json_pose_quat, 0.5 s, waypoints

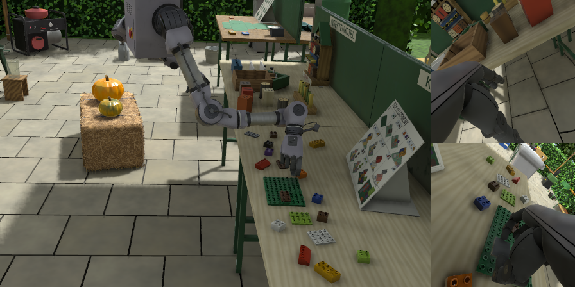R 405 -588 44, 0 -2 -100, -45 -89 2, 15, tips 15 25 108, 23 65 110, 5 45 63, -12 42 56, -28 40 50. L 349 482 26, 0 0 -100, -100 0 0, 96, tips 15 12 123, 26 -105 124, 5 -106 125, -16 -106 122, -40 -102 103. Base. Camera -361 -1929 819, 30 86 -40, 95 -31 4
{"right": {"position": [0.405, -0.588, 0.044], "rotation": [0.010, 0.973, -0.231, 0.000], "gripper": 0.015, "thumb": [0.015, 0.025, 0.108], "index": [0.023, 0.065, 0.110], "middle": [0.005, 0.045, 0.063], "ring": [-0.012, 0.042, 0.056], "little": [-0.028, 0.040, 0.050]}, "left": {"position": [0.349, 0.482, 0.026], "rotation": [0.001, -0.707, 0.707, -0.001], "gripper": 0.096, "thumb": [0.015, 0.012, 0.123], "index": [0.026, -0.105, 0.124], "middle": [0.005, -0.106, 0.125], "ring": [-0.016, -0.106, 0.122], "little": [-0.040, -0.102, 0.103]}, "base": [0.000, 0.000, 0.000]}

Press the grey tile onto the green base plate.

{"right": {"position": [0.400, -0.586, 0.041], "rotation": [0.010, 0.973, -0.231, -0.001], "gripper": 0.000, "thumb": [0.016, 0.031, 0.106], "index": [0.022, 0.059, 0.107], "little": [-0.027, 0.040, 0.051]}, "left": {"position": [0.344, 0.484, 0.025], "rotation": [0.000, -0.707, 0.707, 0.000]}, "base": [-0.073, 0.019, -0.003]}
